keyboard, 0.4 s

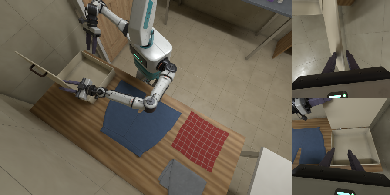R -421 793 653, -29 79 -54, -76 16 63, 55. L -534 745 349, -98 0 20, -20 -1 -98, 39. Base. Camera 1119, -1 94 33, 100 1 0

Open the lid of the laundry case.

R> d14 f23 s3 i2 q12 j7 L> a15 f1 s22 i6 l1 x1
